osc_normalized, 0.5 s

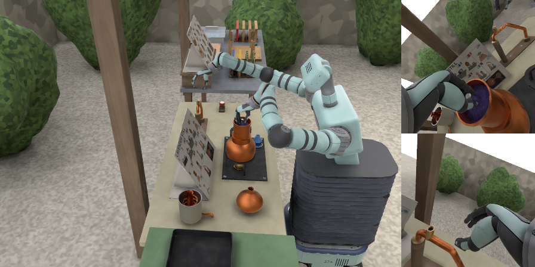R 766 -281 1000, 17 41 -89, 98 -8 15, 35, tips 13 15 104, 18 64 105, 4 63 105. L 528 54 995, 2 -5 -100, -100 1 -2, 6, tips 13 -27 105, 18 -46 106, 3 -45 105. Base. Camera 572 1501 1922, 9 -82 -57, -100 -9 -2

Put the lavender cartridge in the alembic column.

[0.000, 0.000, 0.000, 0.000, 0.000, 0.000, 0.12, 0.000, 0.000, 0.000, 0.000, 0.000, 0.000, 0.000, 0.000, 0.000, 0.000, 0.007, 0.157, 0.000, 0.000, 0.000, 0.63, -0.010, 0.075, 0.013, 0.005, -0.074, 0.014, -0.001, -0.048, 0.005, 0.000, 0.000, 0.000]
